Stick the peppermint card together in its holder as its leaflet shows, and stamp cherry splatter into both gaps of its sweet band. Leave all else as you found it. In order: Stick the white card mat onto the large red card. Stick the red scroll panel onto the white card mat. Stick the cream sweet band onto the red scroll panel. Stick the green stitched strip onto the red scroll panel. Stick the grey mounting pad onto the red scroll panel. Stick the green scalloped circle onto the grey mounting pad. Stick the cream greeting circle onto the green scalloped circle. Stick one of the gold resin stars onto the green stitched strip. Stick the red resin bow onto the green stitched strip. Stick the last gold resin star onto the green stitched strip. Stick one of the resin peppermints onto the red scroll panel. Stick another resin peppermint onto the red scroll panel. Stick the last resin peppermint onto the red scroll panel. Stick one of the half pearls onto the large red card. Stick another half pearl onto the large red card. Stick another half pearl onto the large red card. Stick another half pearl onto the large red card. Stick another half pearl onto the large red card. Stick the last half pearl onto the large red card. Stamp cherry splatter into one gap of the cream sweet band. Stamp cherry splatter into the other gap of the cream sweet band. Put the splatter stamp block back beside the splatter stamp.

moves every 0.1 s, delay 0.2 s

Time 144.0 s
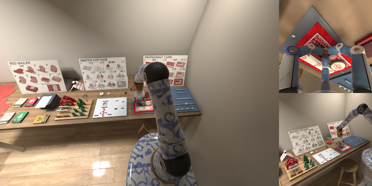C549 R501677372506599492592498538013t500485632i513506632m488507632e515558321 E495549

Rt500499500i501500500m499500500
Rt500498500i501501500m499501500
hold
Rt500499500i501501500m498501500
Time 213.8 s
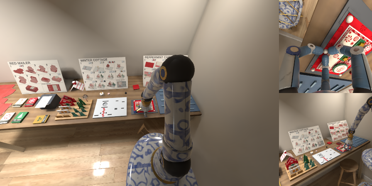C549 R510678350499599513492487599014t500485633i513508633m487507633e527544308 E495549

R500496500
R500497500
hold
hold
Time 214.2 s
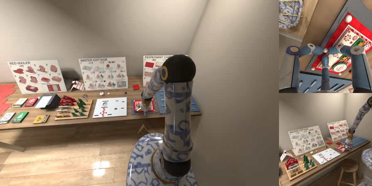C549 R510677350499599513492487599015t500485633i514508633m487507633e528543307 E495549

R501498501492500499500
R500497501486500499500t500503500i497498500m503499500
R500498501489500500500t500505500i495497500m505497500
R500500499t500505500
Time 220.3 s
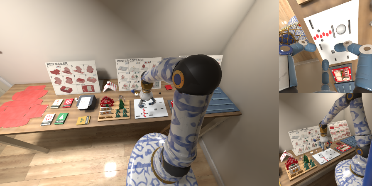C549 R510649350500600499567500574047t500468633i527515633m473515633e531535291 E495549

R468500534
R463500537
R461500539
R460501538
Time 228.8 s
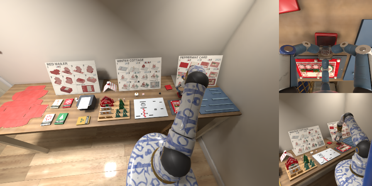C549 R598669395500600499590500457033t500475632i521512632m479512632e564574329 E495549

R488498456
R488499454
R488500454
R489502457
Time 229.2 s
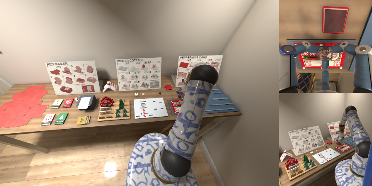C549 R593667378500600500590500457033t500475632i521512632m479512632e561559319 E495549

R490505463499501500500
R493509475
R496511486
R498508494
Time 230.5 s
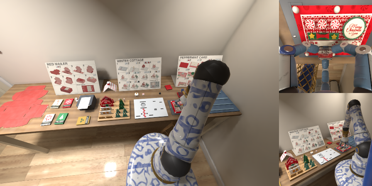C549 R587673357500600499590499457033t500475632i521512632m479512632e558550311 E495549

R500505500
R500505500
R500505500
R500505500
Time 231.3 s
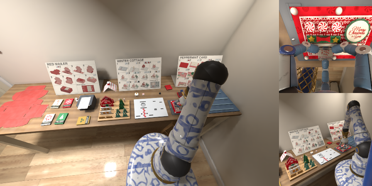C549 R587675357500600500590500457033t500475631i521512632m479512632e558551312 E495549

R501486501
R501481504
R505480515
R509482527
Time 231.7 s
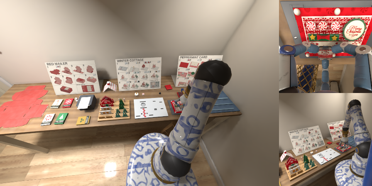C549 R587671357500600500590500457033t500475632i521512632m479512632e558550310 E495549

R511490537
R513496543
R514499545500499500500
R514500545
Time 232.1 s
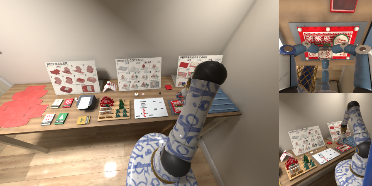C549 R591665370500600499590500457033t500475632i521512632m479512632e558552313 E495549

R513500542
R511500537
R509500529
R506500520
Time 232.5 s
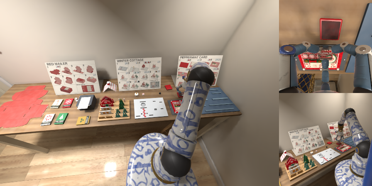C549 R596664389500600499590500457033t500475632i521512632m479512632e562565324 E495549

R503500510
hold
hold
hold
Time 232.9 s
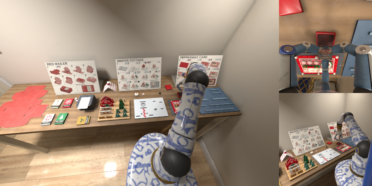C549 R598665397500600499590500457033t500475632i521512632m479512632e564574329 E495549

R500508499
R500517499
R500519499
R500517500
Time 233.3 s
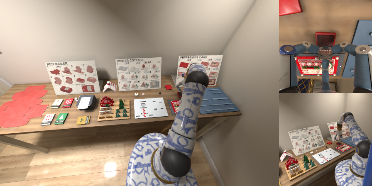C549 R599667396500600499590500457033t500475632i521512632m479512632e564574329 E495549

R499512500
R500507500
R500504500
R500504499
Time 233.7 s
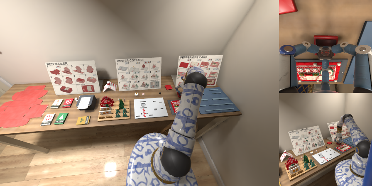C549 R598674396500600499590500457033t500475632i521512632m479512632e565577331 E495549

R500504499
R500504499500500500500
hold
hold
R500499500
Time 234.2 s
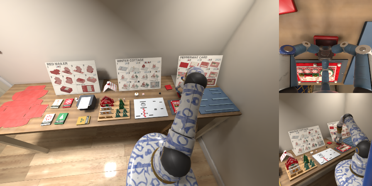C549 R599674397500600500590500457033t500475632i521512632m479511632e565577331 E495549

R500493499
R500486495
R500482488
R501485473
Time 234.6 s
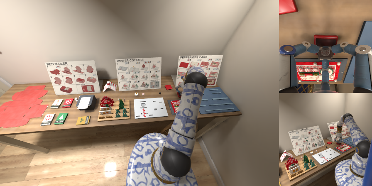C549 R598672396500600500590500457033t500475632i521512632m479512632e564576330 E495549

R502491458e501465475
R502496449
R502499447
R501501449
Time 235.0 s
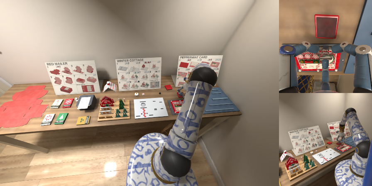C549 R599667382500600500591500457033t500475632i521512632m479512632e564565323 E495549

R501504454
R501509467499501500500
R501512481
R501508491
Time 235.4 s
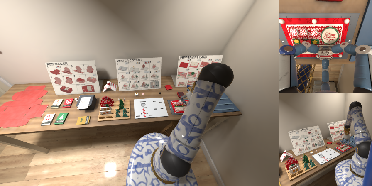C549 R599668362500600501590500457033t500475632i521512632m479512632e563553312 E495549

hold
R500500500
hold
hold
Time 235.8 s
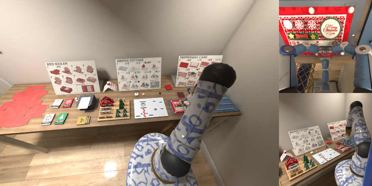C549 R600671358500600500590500457033t500475632i521512632m479512632e564552310 E495549

hold
R500503500500500501500
R500506500
R500507501
R500507501
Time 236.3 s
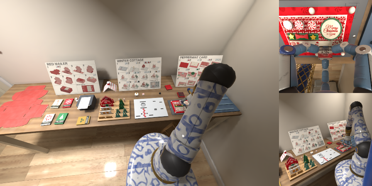C549 R600672358499600500590500457033t500475632i521512632m479512632e564553311 E495549

R500507500
R500505500
R500504500
R500505500
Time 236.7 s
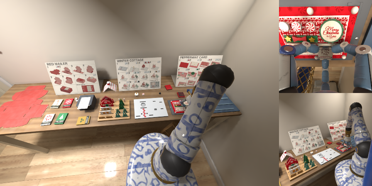C549 R600675358499600500590500457033t500475632i521512632m479512632e565555312 E495549

hold
hold
R500499500
R500492500
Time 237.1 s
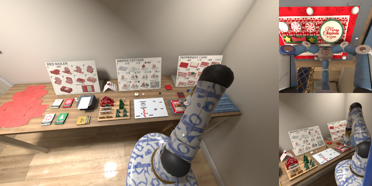C549 R600675359500600500590500457033t500475632i521512632m479511632e566555313 E495549

R499483500
R496476500500499500500
R483473505500495500500
R468474509500491500500
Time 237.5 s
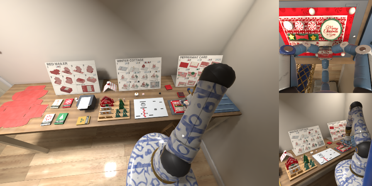C549 R599670358500600500590500457033t500475632i521512632m479512632e564553311 E495549

R455482512500487500500
R449491514500485500500e482492497
R446495515499484500500
R446495515499484501500
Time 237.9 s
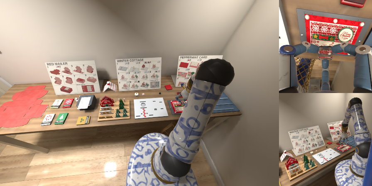C549 R584661363500600500596500471033t500475632i521512632m479512632e556547307 E495549

R446496515500484501500
R446496515500484501500
R446496515500484500500
R446496515500484500500
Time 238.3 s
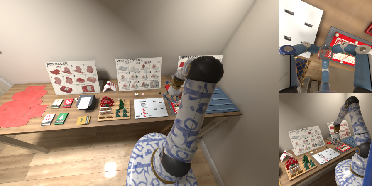C549 R560659369500600500600500496033t500475632i521512632m479512632e548545307 E495549

R446495515500484501500
R446495515501484501500
R446496515501484501500
R446496515500484500500
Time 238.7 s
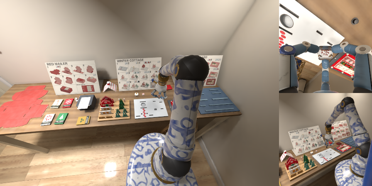C549 R537657375500600500598500520033t500475632i521512632m479512632e540546310 E495549

R447496515500484500500
R446496514500484501500e485511513
R446496514500484501500e485513514
R446496514501484501500
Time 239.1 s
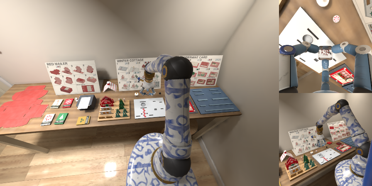C549 R513655382500600500590500543033t500475632i521512632m479512632e531549315 E495549

R445497512501484500500
R445497509501484500500
R445498506500486501500
R445499503500488501500
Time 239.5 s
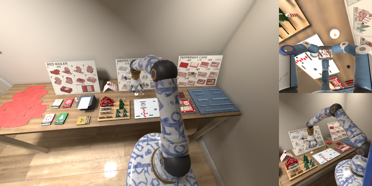C549 R489654388500600500577500564033t500475632i521512632m479512632e523556321 E495549

R444502500
R446506498501498500500
R458520499
R470533500
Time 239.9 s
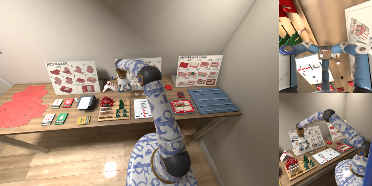C549 R465654388500600499567501574033t500475632i521512632m479512632e510565325 E495549

R485533500
R495525500
R501513500
hold
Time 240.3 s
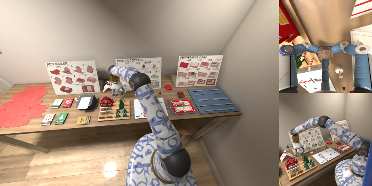C549 R454667388500600499567500574033t500475632i521512632m479512632e501575328 E495549

hold
hold
R500507500
R500514500
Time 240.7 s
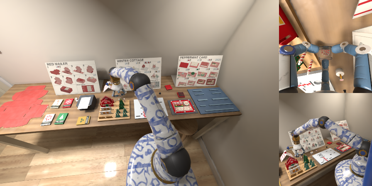C549 R454669388500600500567500574033t500475632i521512632m479512632e500576329 E495549

R500516500
R501515499
R500512500
R500508500
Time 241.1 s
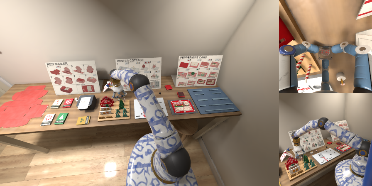C549 R454675388500600500567500574033t500475632i521512632m479512632e500579329 E495549

R500505500
R500503500t500506496i493495496m507496496
R500501500t500502499i497498499m503498499e504501502
Rt500499500i501500500m499500500
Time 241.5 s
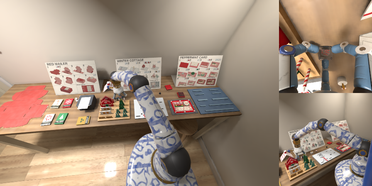C549 R454678388500600500567500574033t500475632i521512632m479512632e499581330 E495549

Rt500499500i501501500m499501500
Rt500498500i501501500m498501500
Rt500498500i502501500m498501500
Rt500495501i504502500m495503500
Ri504502500
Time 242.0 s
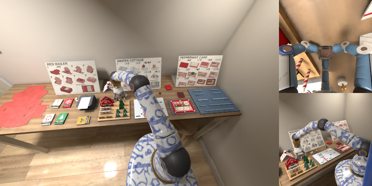C549 R454678388500600500567500574037t500473632i523513633m477513633e500581331 E495549

Rt500498500m497502500
Ri501501500
hold
hold
R500495500
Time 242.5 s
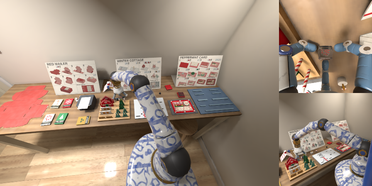C549 R454678388500600500567500574046t500469632i527515633m473515633e500581331 E495549

R500489500
R500481500
R501473500
R501462500
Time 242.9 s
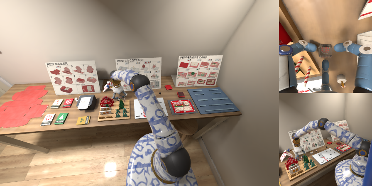C549 R454675388500600500567500574046t500469632i527515633m473515633e500580330 E495549

R503455498
R508454497
R514459495
R516470495
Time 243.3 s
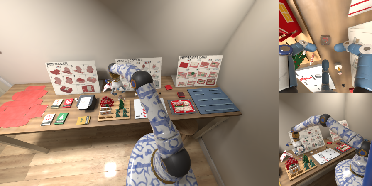C549 R455658388499600500567500574046t500469632i527515633m473515633e502572327 E495549

R513481496
R507491498
hold
hold
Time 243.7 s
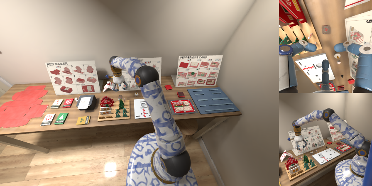C549 R460646386499600500567500574046t500469632i527515633m473515633e507563323 E495549

hold
hold
hold
hold
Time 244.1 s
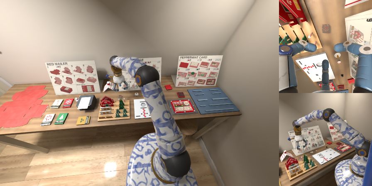C549 R461646386500600500567500574046t500469632i527515633m473515633e507563322 E495549

hold
hold
hold
hold
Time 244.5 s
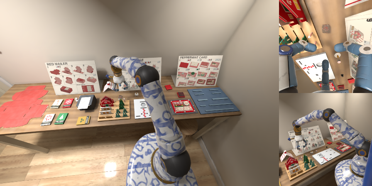C549 R461646386500600500567500574046t500469632i527515633m473515633e507563323 E495549

done
